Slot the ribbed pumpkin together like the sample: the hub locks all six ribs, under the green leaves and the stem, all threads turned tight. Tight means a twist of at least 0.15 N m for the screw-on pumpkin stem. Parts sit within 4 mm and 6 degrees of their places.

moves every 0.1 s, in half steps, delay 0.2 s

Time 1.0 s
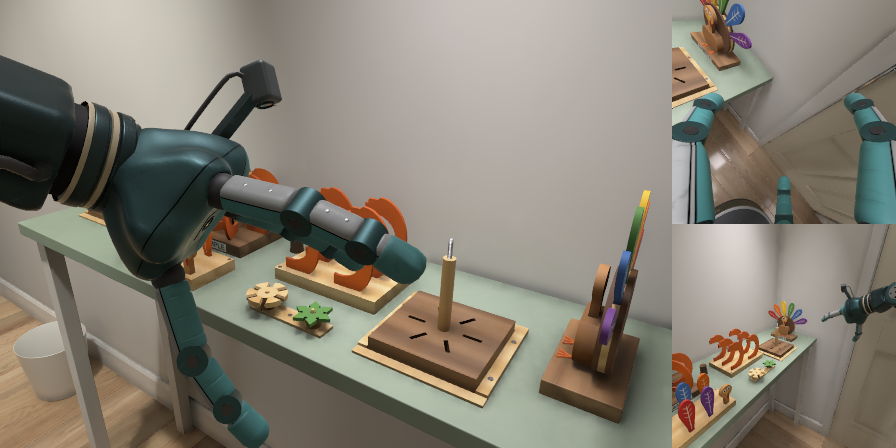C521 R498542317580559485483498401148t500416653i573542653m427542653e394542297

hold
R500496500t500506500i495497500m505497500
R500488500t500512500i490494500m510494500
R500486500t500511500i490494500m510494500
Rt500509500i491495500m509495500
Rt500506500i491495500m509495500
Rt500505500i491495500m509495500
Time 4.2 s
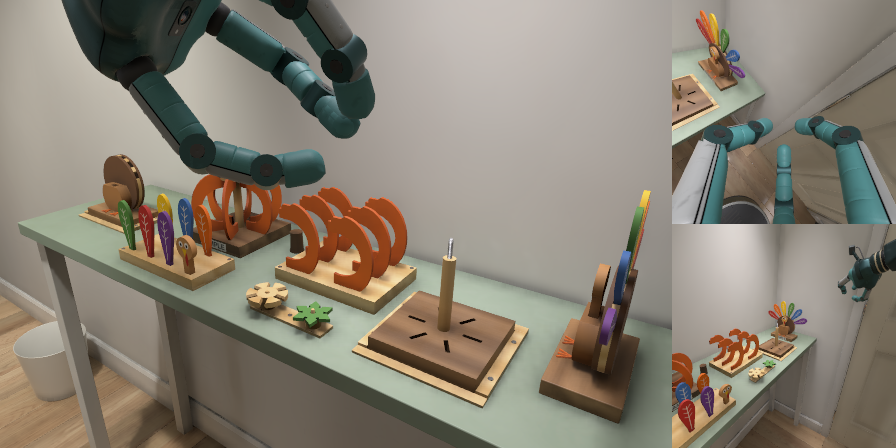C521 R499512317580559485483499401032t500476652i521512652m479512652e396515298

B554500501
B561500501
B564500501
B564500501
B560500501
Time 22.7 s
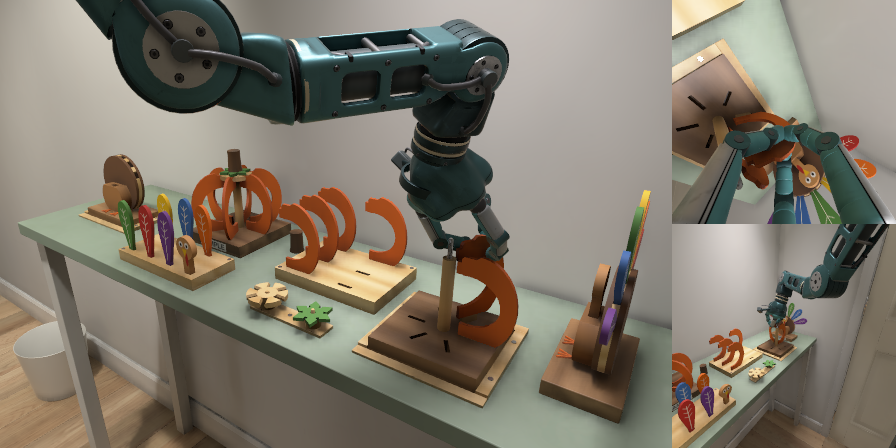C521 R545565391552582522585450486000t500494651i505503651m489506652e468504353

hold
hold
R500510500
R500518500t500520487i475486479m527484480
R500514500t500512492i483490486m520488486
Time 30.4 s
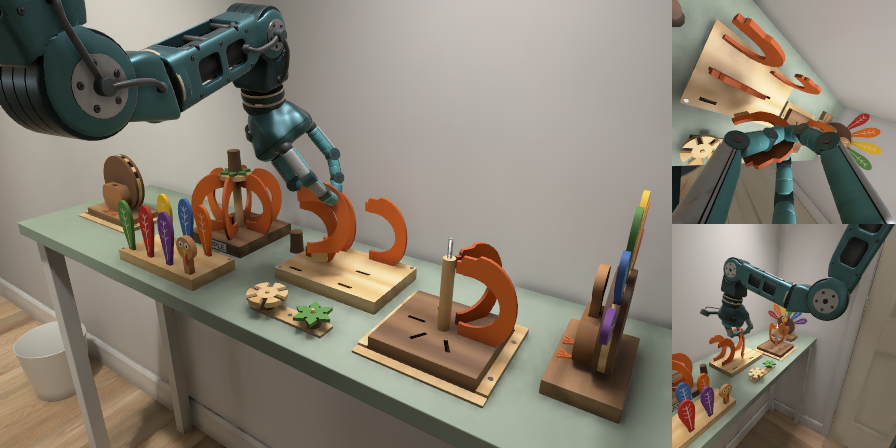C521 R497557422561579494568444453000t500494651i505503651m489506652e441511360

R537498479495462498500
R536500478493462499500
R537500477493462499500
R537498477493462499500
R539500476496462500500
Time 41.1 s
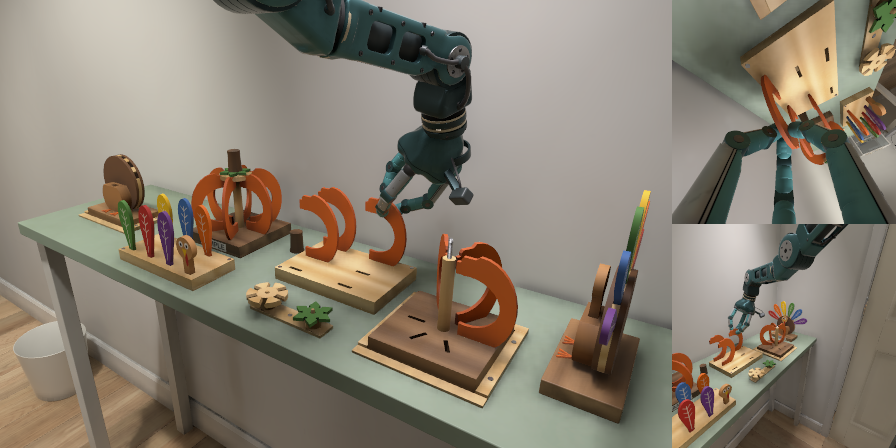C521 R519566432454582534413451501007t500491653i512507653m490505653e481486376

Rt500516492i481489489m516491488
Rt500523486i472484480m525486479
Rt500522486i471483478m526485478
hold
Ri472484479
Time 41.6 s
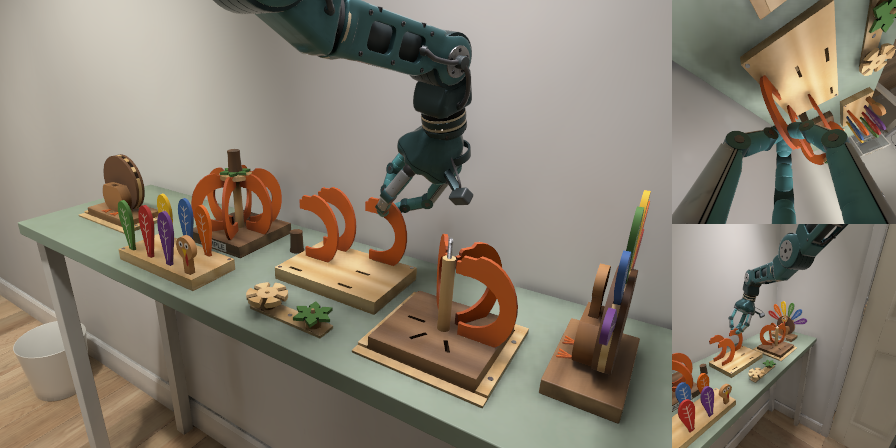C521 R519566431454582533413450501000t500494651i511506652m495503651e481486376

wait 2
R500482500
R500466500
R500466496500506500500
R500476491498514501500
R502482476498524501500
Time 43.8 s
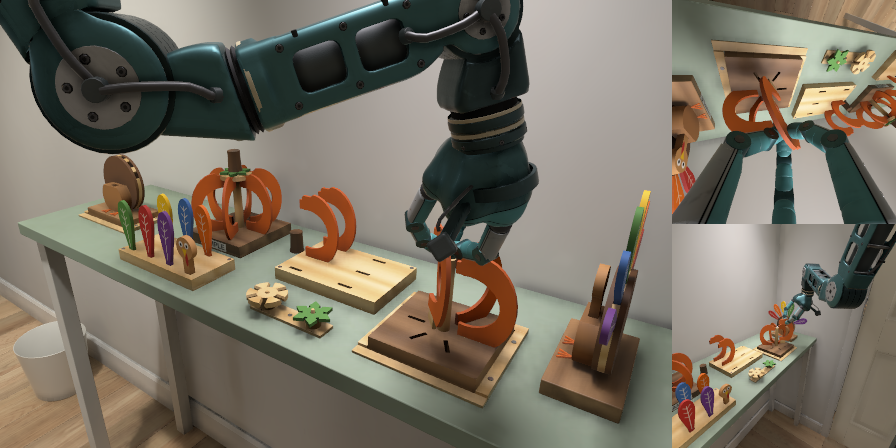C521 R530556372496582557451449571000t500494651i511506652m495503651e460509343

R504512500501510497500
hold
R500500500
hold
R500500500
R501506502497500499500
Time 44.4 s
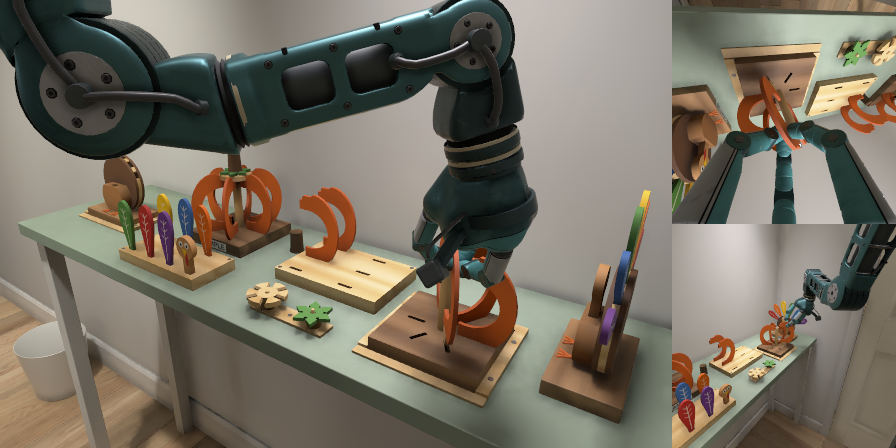C521 R532560370504582557457449575000t500494651i511506652m495503651e458510342

R502510503
R502512503
R501512502
R500512500
R500510500
R500506500
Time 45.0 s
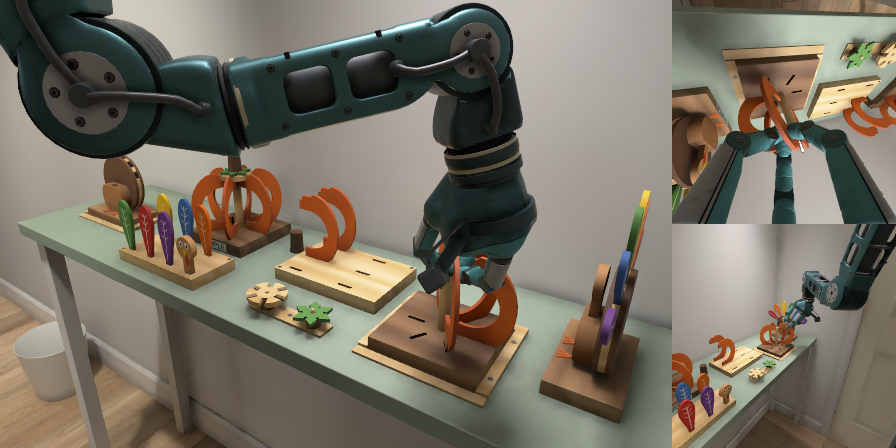C521 R533562371504582556457450575000t500494651i511506652m495503651e458510342

hold
hold
R500510500
R500518500i473484479m525486479
R499516498t500513491i480489486m517490486
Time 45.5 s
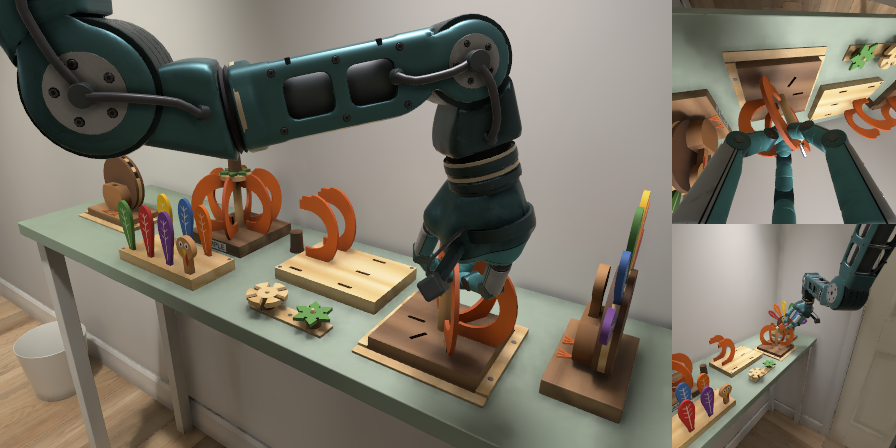C521 R533564371504582556457450575000t500494651i511506652m495503651e458510342

Rt500497498i496497496m500500497
Rt500486501i507504500m488507501
Rt500485502i509505501m486508502
Rt500486502i509505501m486508502
Rt500494501i504503501m493504501
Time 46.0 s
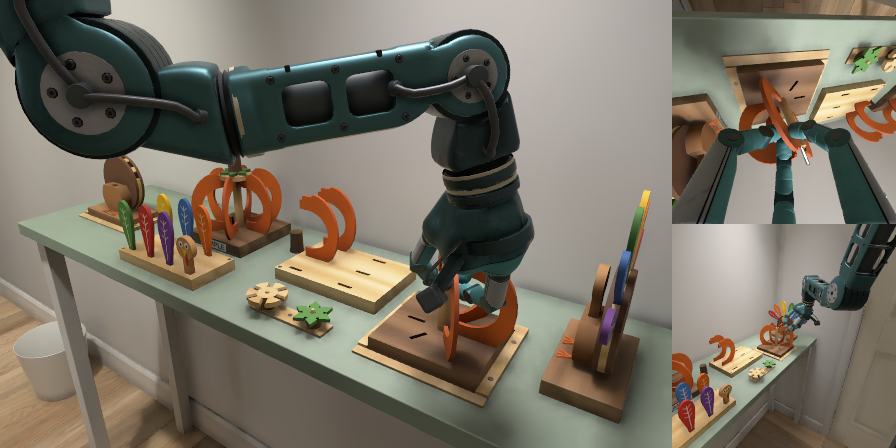C521 R533566371504582557457450575012t500485651i514508651m489506651e458510342

R500498500500498500500t500499500m498501500
Ri499500500
Rm501499500
hold
hold
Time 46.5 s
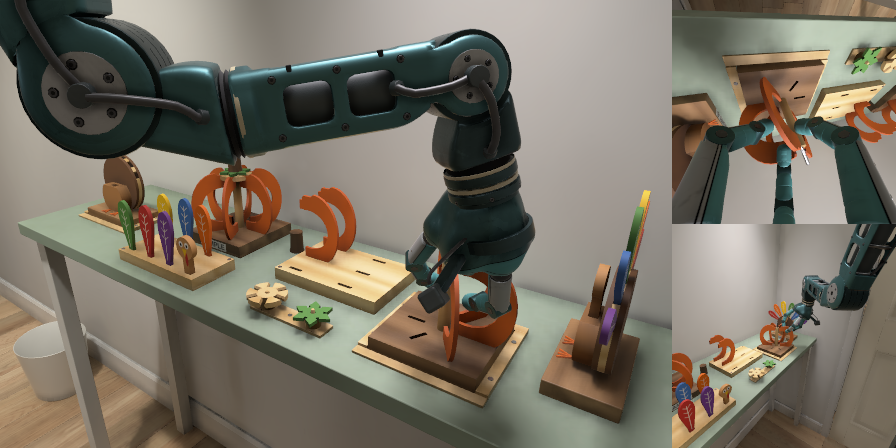C521 R533566371503582557456450575029t500477653i520511652m480512652e458510342

hold
R499480487
R497460479
R495452487495490496500
R489454509491480491500
R482454545489472492500
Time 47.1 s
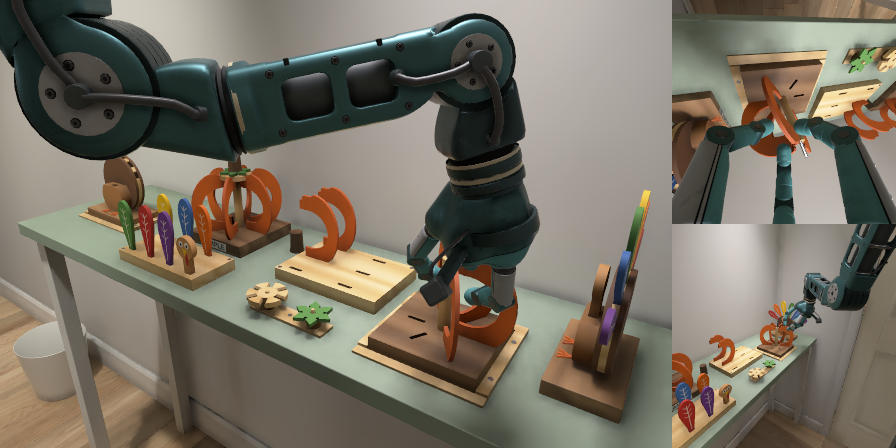C521 R533562368503582556456450575029t500477653i520511652m481511652e457510342

R474452576491470491500
R471460596494468494500
R471474603497468495500
R474486604499468498500
R474496604500468500500
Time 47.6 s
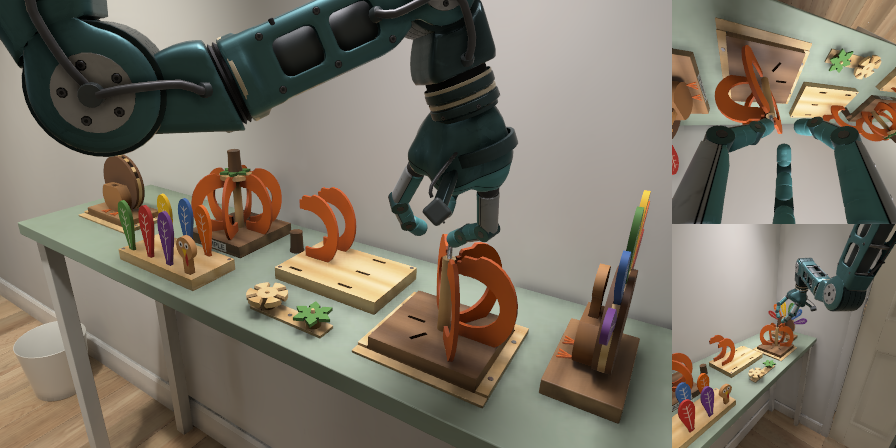C521 R526550384496587550435460565029t500477653i520511652m481511652e457510348

R475502606503468501500
R475508606503468501500
R472512605504466503500
R469516604503464505500
R467520601504464507500
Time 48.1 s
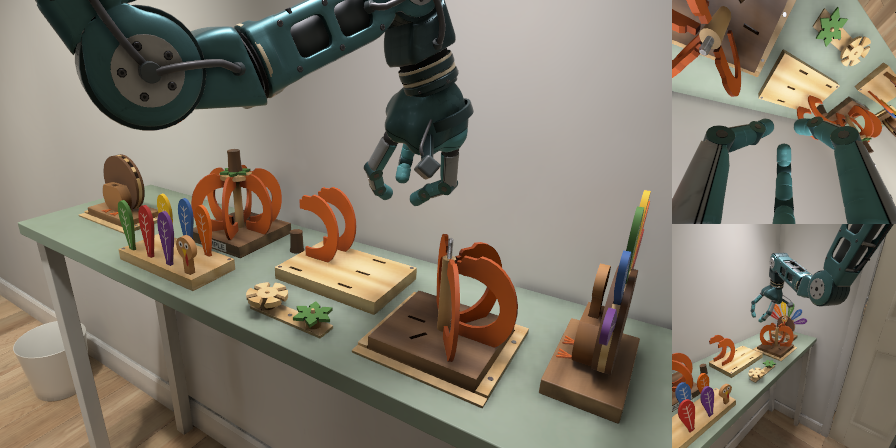C521 R520550408484587547420460546029t500477653i520511652m481511652e460507357

R466522595502464508500
R465524584502464508500
R465526572502466508500
R469532552501470506500
R475530533501474506500
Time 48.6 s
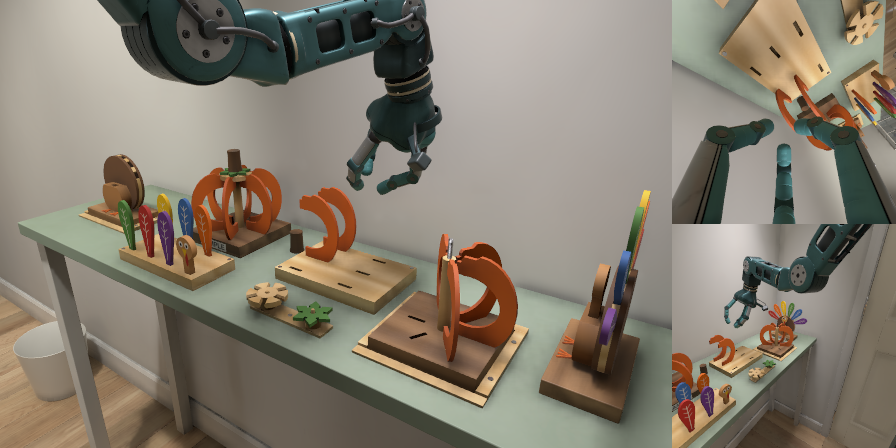C521 R510555433464584540413454517029t500477653i520511652m481511652e466500370

R485520515502484503500
hold
hold
hold
R493516508
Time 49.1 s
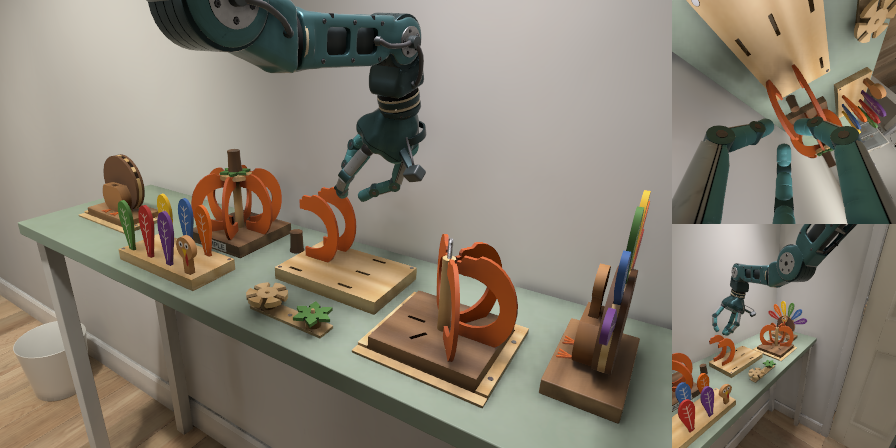C521 R505561441453582533413450500029t500477653i520511652m481511652e469494377

R488530516
R485534518
R486528512
R492516507
hold
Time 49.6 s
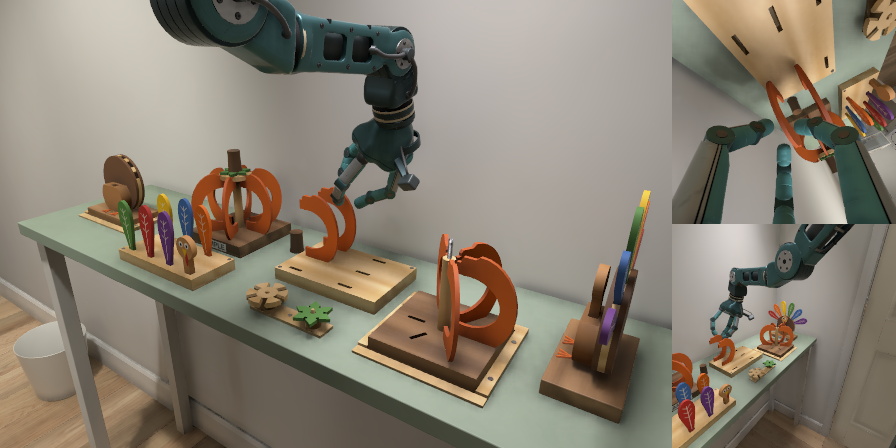C521 R503565443453582533413450500029t500477653i520511652m481511652e469493379

R500498500
Rt500503500i498499500m502499500
Rt500505500i496498500m504498500
Rt500505500i496498500
Rt500505500i496498500m504498500
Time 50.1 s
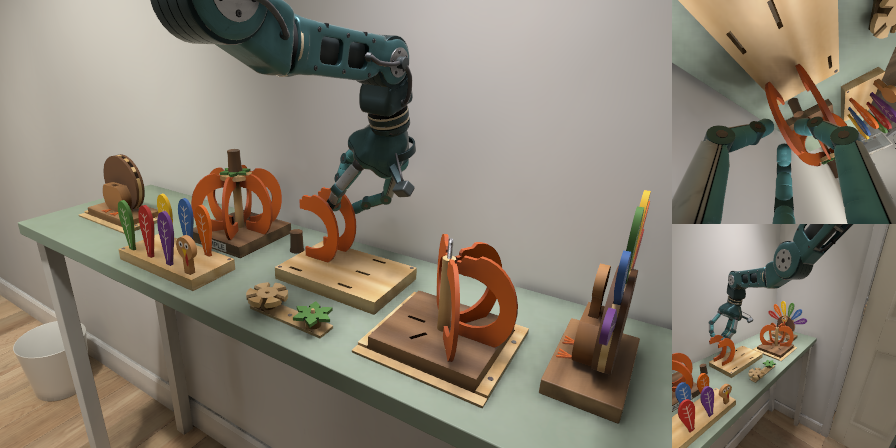C521 R502567444454582533413451500026t500479652i519511652m481511652e469493380

Rt500505500i496498500m504498500
Rt500505500i496498500m504498500
Rt500505500i496497500m504498500
Rt500505500i496497500m504498500
Rt500505500i495497500m504498500
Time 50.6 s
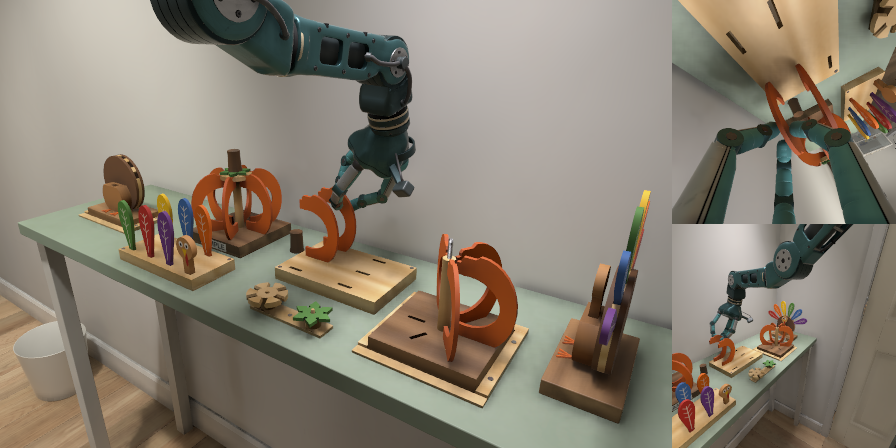C521 R502567444454582533413451500014t500486653i514508653m487508652e469493380

Rt500500499i500500499m504497500
Ri500500499m505497500
Rm505497500
Rt500501500i497498499m502499499
Rt500509496i486492493m511493492
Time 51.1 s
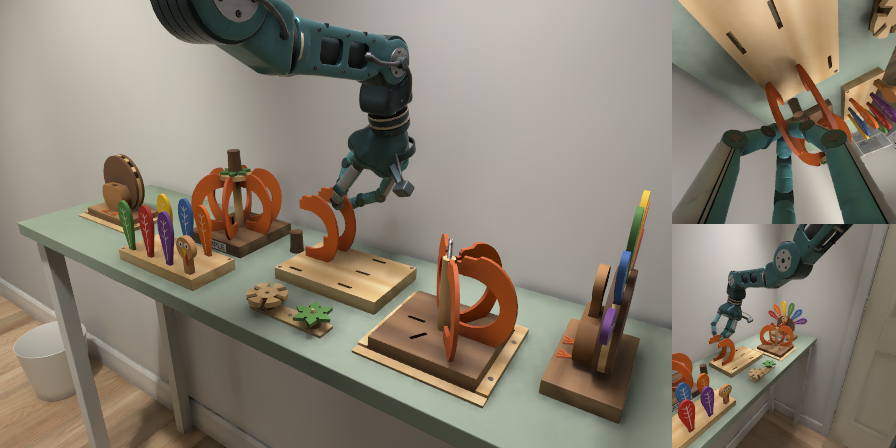C521 R502567444454582533413451500007t500489652i513507653m491505653e469493380

Rt500518490i476486484m521488483
Rt500522486i471483477m527485477
hold
Rt500519488
hold
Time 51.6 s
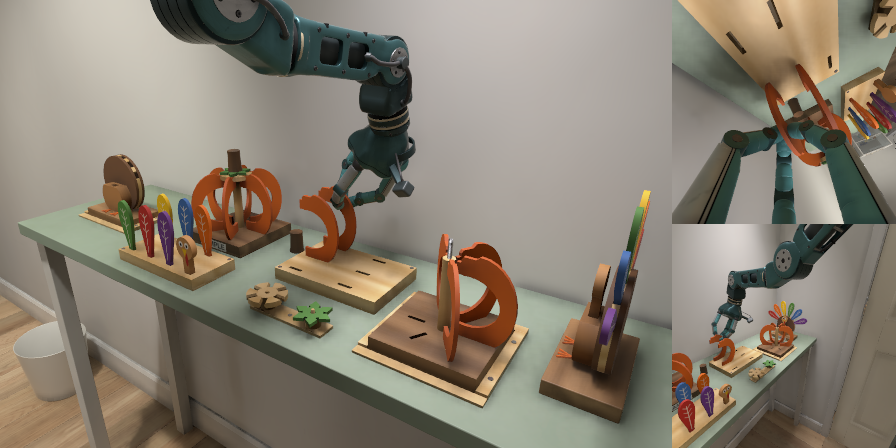C521 R502567444453582533413451500000t500493650i511506652m495503651e469493380

hold
R500482500
R500466500500502500500
R500468500502508499500
R499480498502516499500
R502486492501524497500
R507488487499530498500
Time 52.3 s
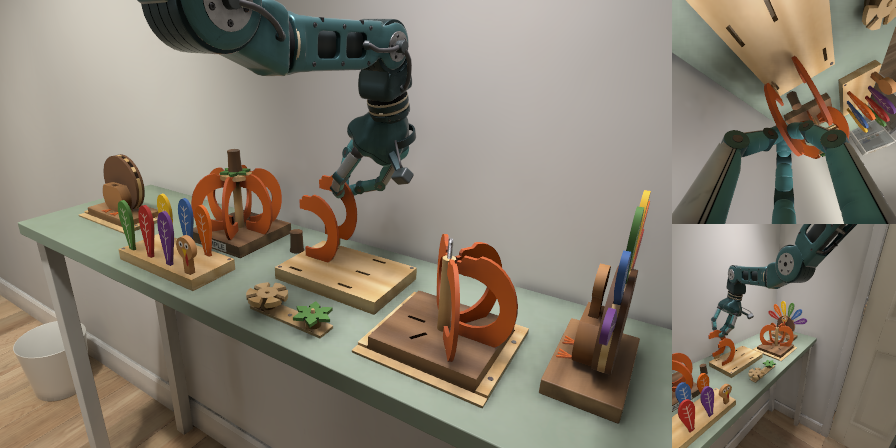C521 R502562444455582535413451503000t500494650i511506652m495503651e467495378

R512488480501536497500
R515488473501538497500
R516490463501540497500
R517490461501540497500
R515492457500540496500
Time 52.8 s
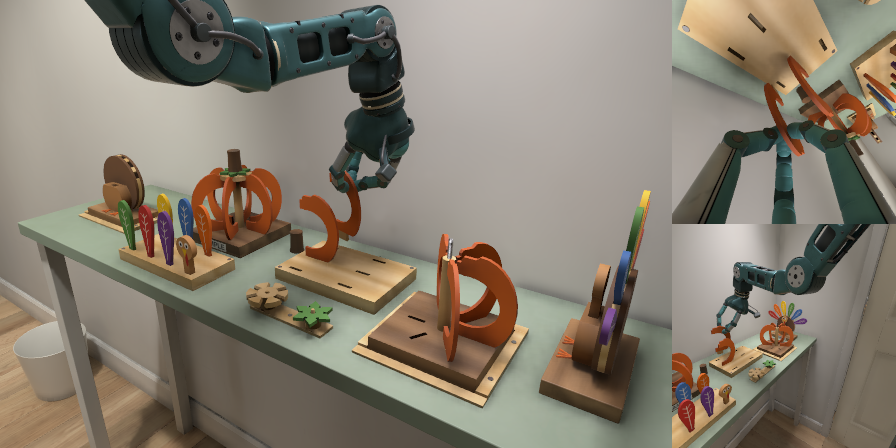C521 R505558439472583548417453532000t500494650i511506652m495503651e460502370

R514492455500540496500
R512494452500540496500
R513496449500540496500
R512498448500540496500
R510498444501540497500
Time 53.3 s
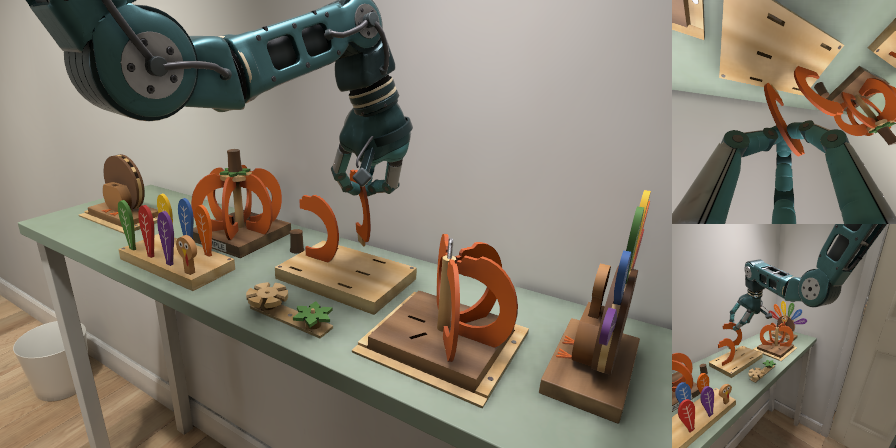C521 R509557428492584554431456557000t500494650i511506652m495503651e455507363

R509500442499540498500
R509500442500540500500
R508500441500540500500
R507502439500540500500
R507502439501540502500
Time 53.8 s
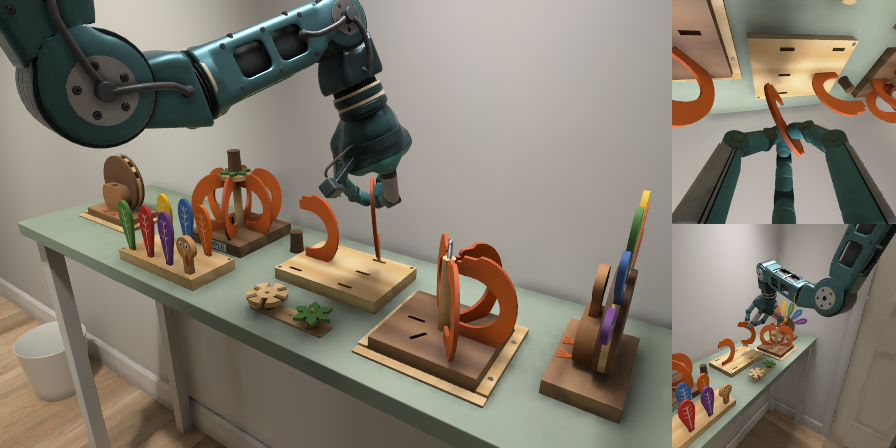C521 R513556413513583554455457578000t500494650i511506652m495503651e448511355

R509502438501540502500
R508502436502540503500
R508504436502540503500
R507506439503540505500
R508506441503540505500
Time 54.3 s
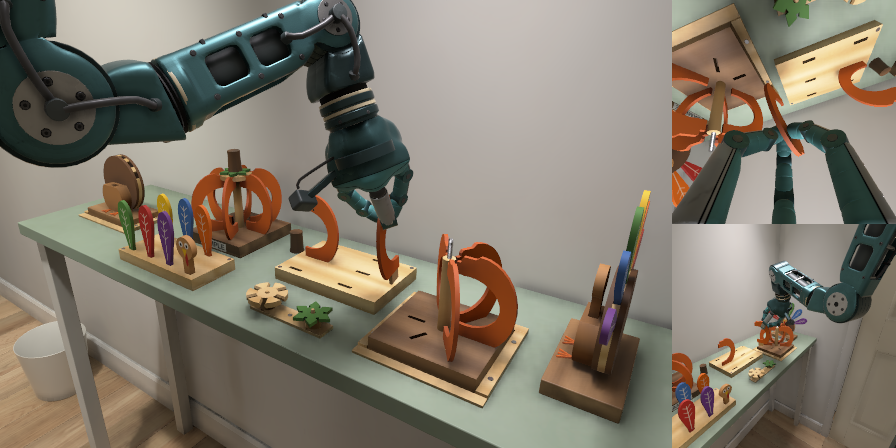C521 R515557397530583547486455588000t500494650i511506652m495503651e443513349

R507508443505540504500
R506510446504540503500
R505512451504540503500
R505512460504538503500
R505512472504534503500
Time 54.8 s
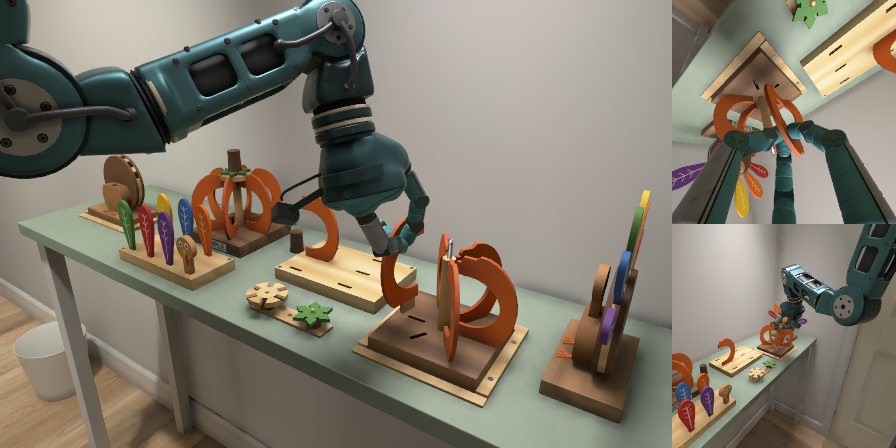C521 R517559382543583536519452586000t500494650i511506652m495503651e440514345

R504510482503530501500
R502508492502524499500
R500506500502516499500
hold
R500500500500502500500
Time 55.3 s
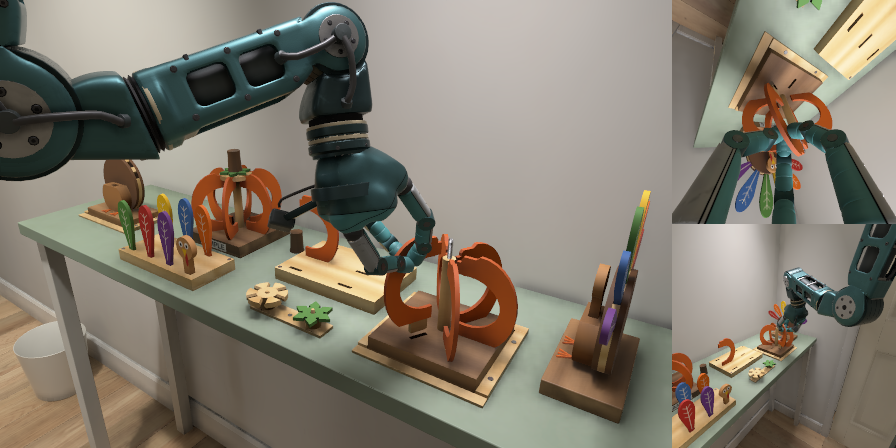C521 R519561376551582526542450576000t500494650i511506652m495503651e439514344

hold
hold
R503506501502500499500
R504514503503500501500
R504518503503500501500
R501516502
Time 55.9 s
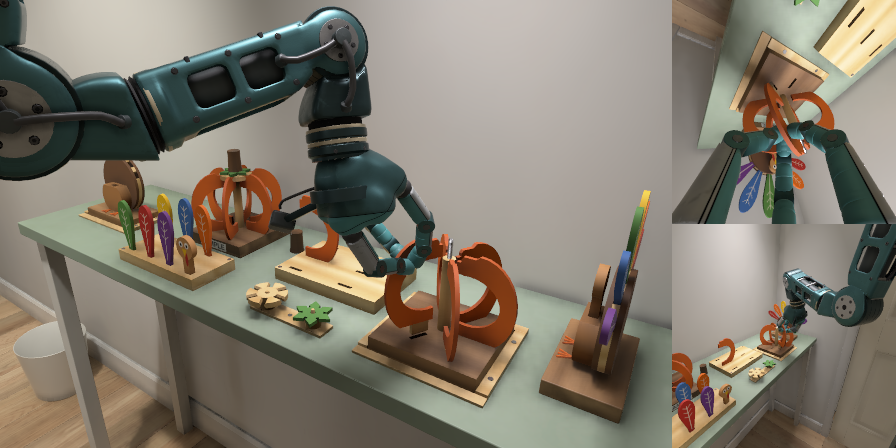C521 R519562376552582526543449574000t500494650i511506652m495503651e439514344

R500510500
hold
hold
R500510500
R500518500t500514491i478487485m520489485
R500514500t500505498i492495496m507496496
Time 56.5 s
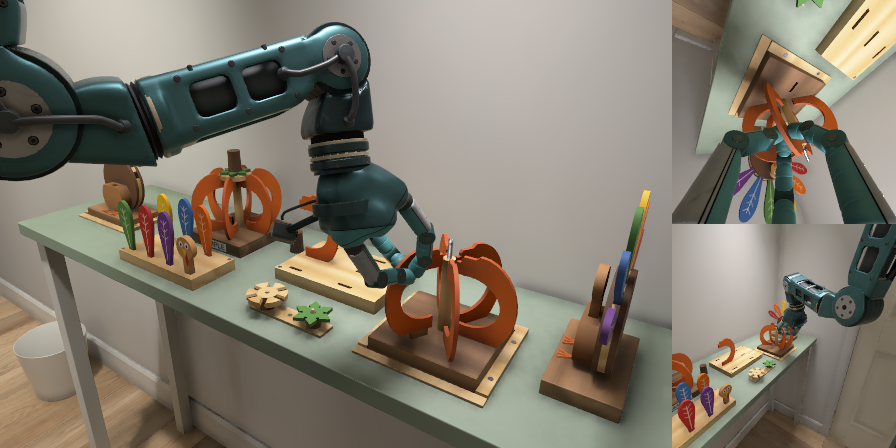C521 R519565376551582527543449574000t500494650i511506652m495503651e439514344

Rt500499500i501500500m499500500
R498502501t500499500
Rt500498499i501500499m499501499
Rt500498499i501501499m498501499
Rt500494500i504502499m494503500
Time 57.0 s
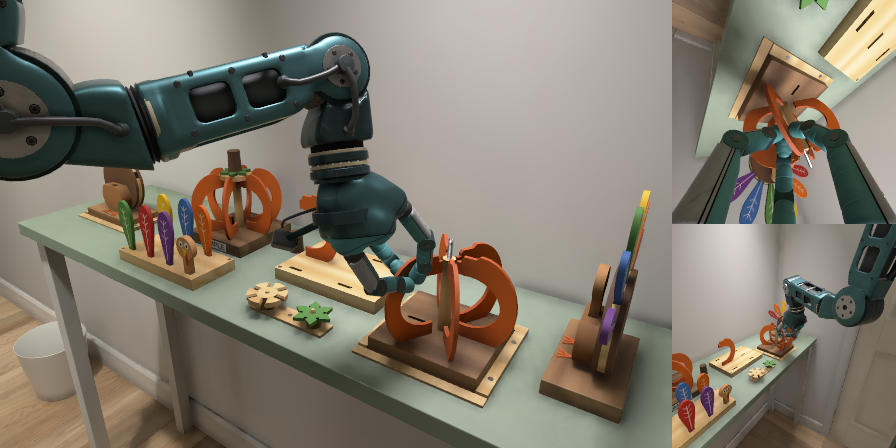C521 R519567376551581527543448574005t500491651i513508653m493504652e439514344

Rt500488502i509505500m488507501
Ri507504500
Ri503502500m493504501
Ri499500500
Rt500499500
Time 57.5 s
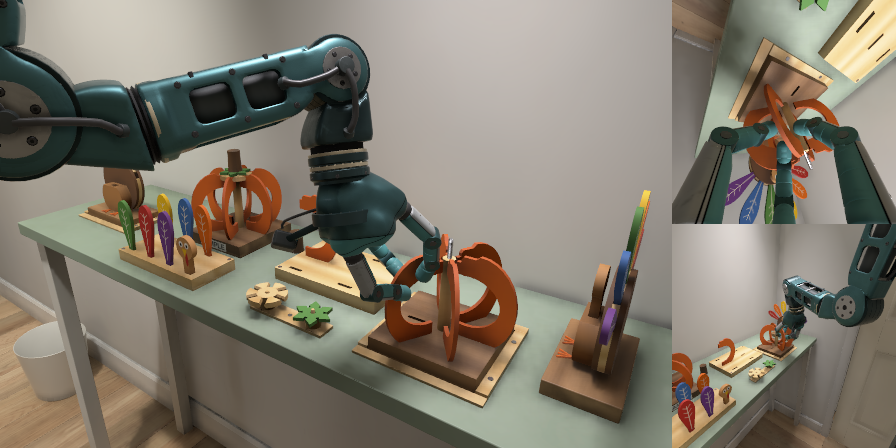C521 R519568376551582527543449574025t500480652i520512652m483510652e439514344

hold
hold
hold
hold
hold
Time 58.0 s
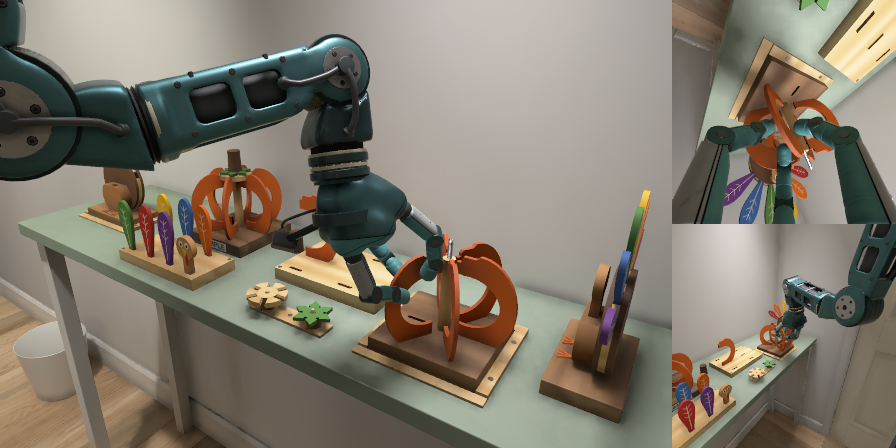C521 R519568376551582527543449574028t500478652i519511652m481511652e439514344

R499496498
R489480492
R477464488500498500500
R474462494499488503500
R477470508498476505500
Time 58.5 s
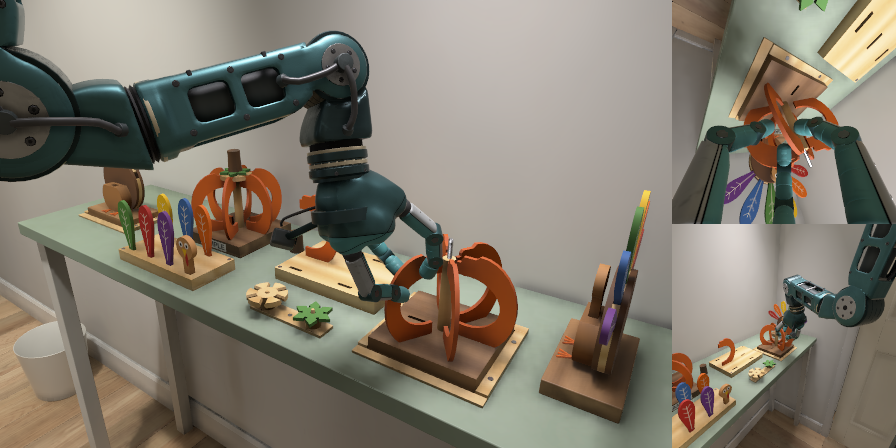C521 R518565375551582527543449574028t500478652i519511652m481511652e437515342

R480480530499468507500
R480486550500464509500
R483496567501462511500
R486502572500462512500
R487506576501464513500
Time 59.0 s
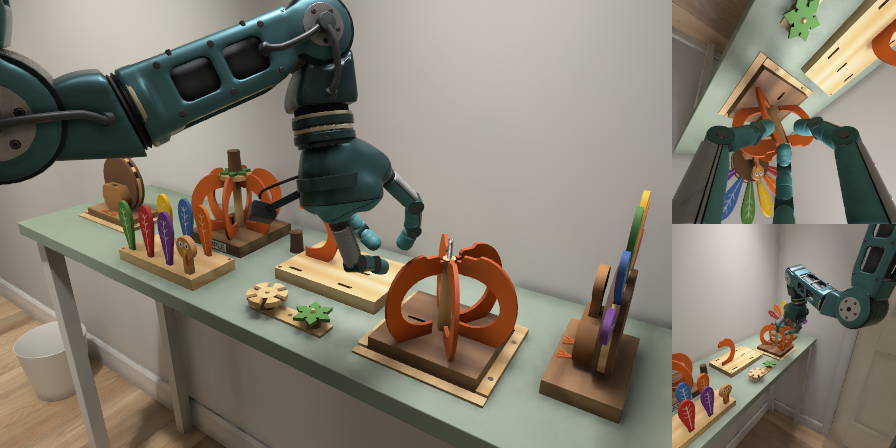C521 R512559380541584536529451582028t500478652i519511652m481511652e437515343

R488506578501464513500
R489508575502464515500
R489506575500464516500
R487502571501464518500
R484500569501466518500
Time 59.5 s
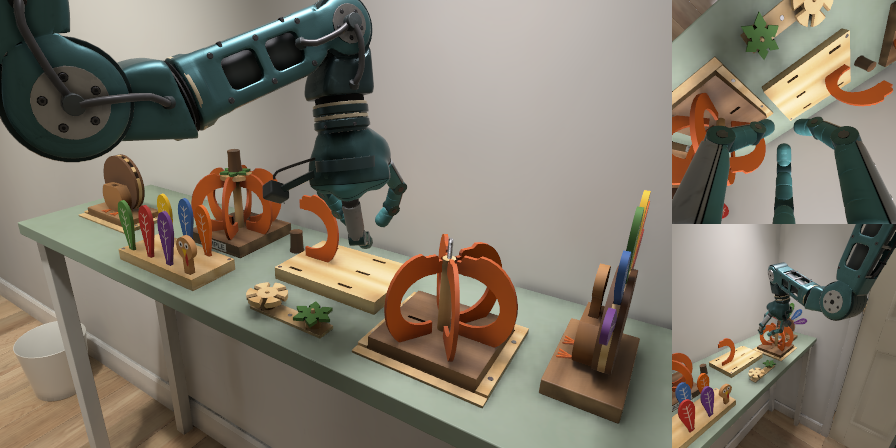C521 R508561400517587546507453588028t500478652i519511652m481511652e446512351

R482500565499466519500
R480498562498466522500
R481494556498468522500
R480494550498470522500
R482496545497470523500
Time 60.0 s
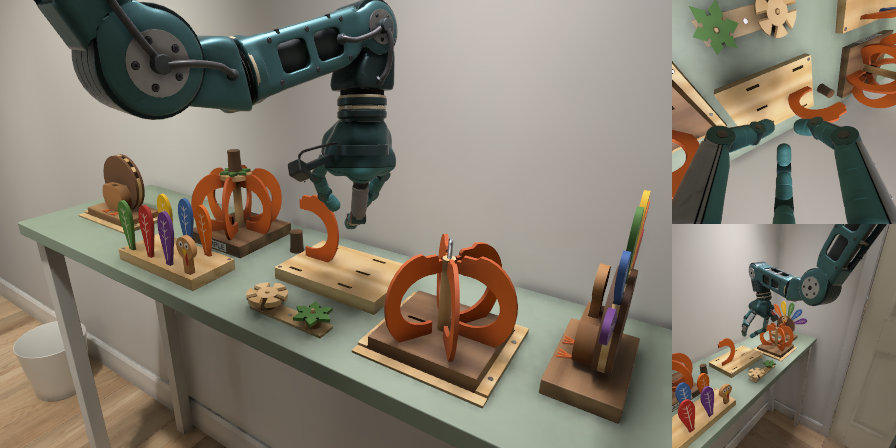C521 R502561418487588546487453587028t500478652i519511652m481511652e458506364

R482498538497470523500
R489502525497472520500
R492506514498478517500
R494504506499488510500
hold
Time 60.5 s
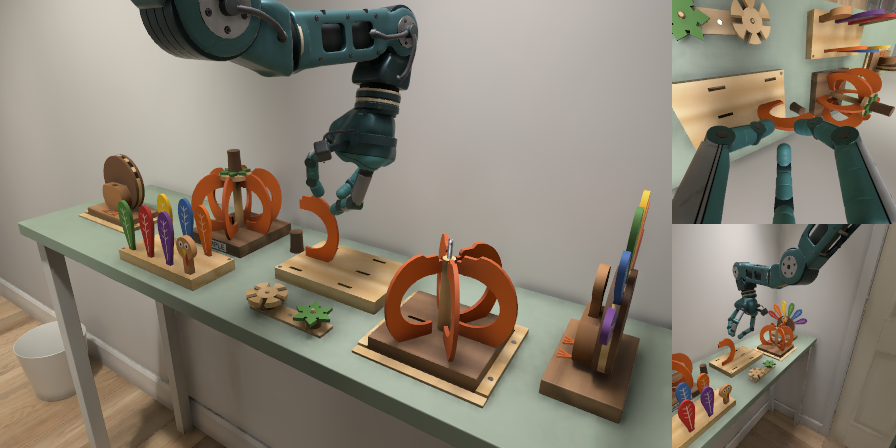C521 R497561428457583535473451582028t500478652i519511652m481511652e470493378

hold
hold
hold
R495516507
R490532515
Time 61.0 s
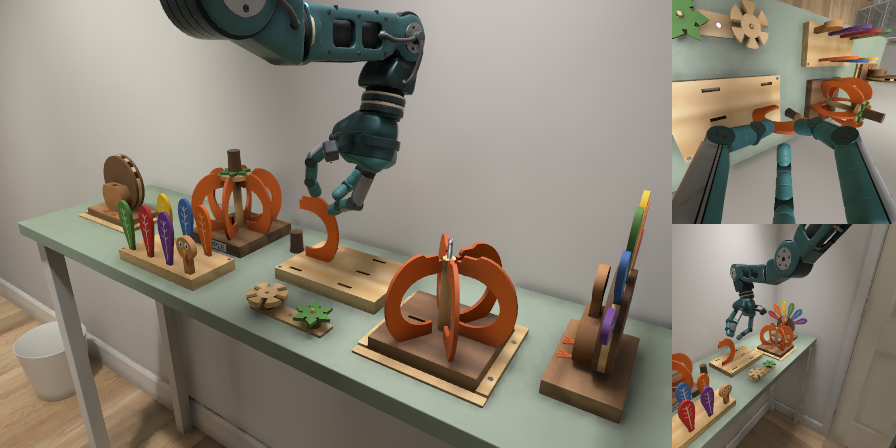C521 R496561429453582534471450582028t500478652i519511652m481511652e471492379

R486534517
R487526514
R491516508
hold
hold
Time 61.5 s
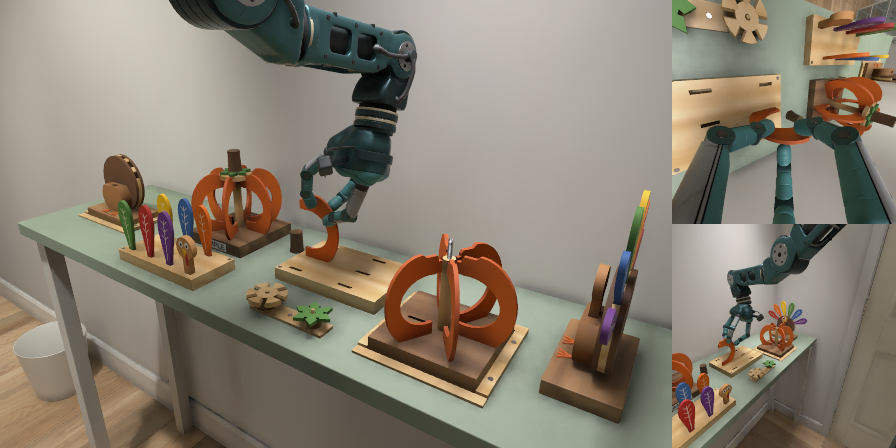C521 R494567432453582533471450582028t500478652i519511652m481511652e472489382

Rt500502500i498499500m502499500
Rt500504500i497498500m504498500
Rt500504500i497498500
Rt500504500i496498500m504498500
Rt500504500i496498500m504498500
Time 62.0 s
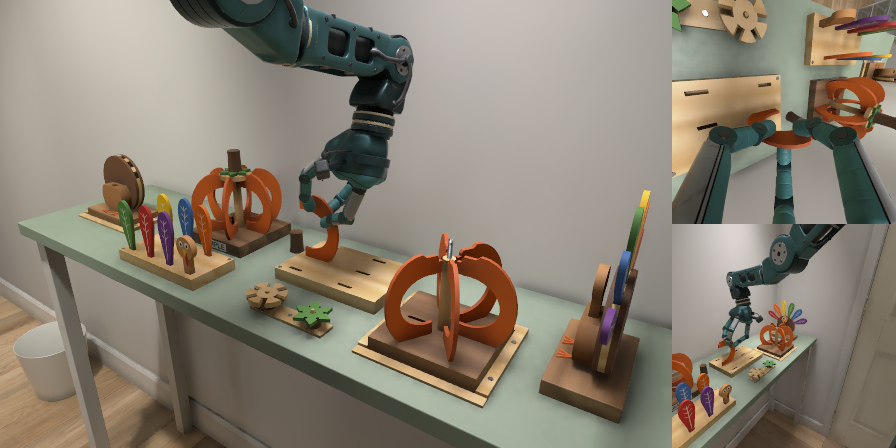C521 R493568432454582534471450582023t500481652i517510652m483510652e472489383

Rt500504500i496498500m504498500
Rt500504500i496498500m504498500
Rt500504500i496498500m504498500
Rt500504500i496498500m504497500
Rt500501500i496498500m501500500
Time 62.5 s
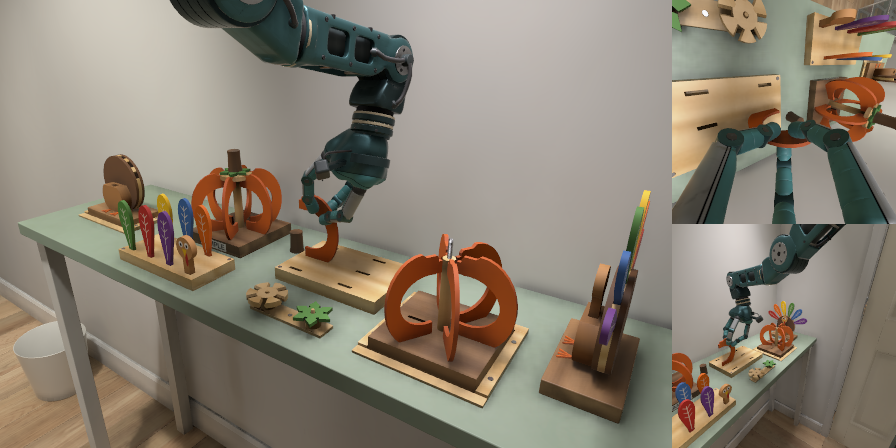C521 R493568432454582534471450582011t500487652i512507652m488507653e472489383

Rt500499500i495497500
Ri495497500m500500499
Rt500505498i494497496m508495496
Rt500514493i484491488m520489488
Rt500521487i476486479m529483479
Rt500520487i475486479m530483477
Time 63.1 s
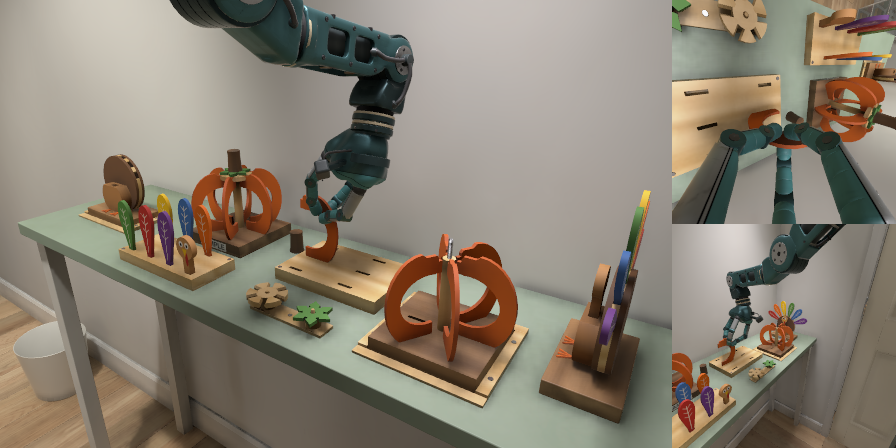C521 R493568432454582534471450582005t500490652i507504652m488507653e472489383

hold
hold
R500482500
R500466500
R499468498501504497500
R499480498501510493500
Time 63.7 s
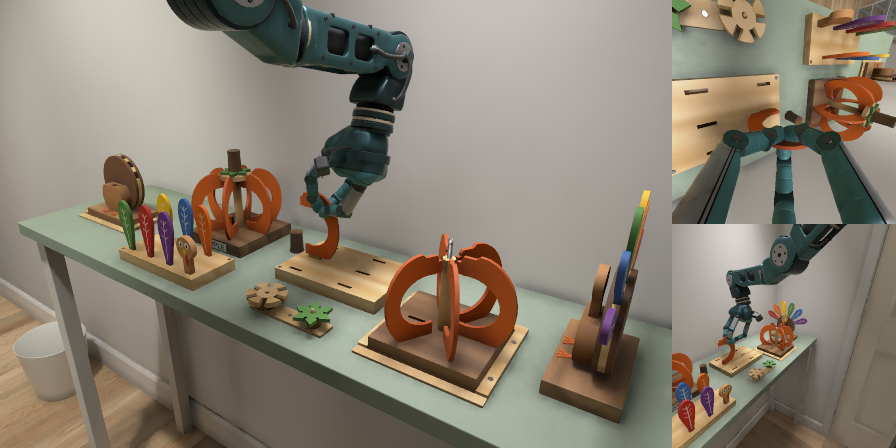C521 R493565432454582534471450582000t500493650i506503651m489506653e471489382

R501488497501518490500
R504492495503524485500
R509494491504528482500
R514492488504532479500
R519490485504532479500
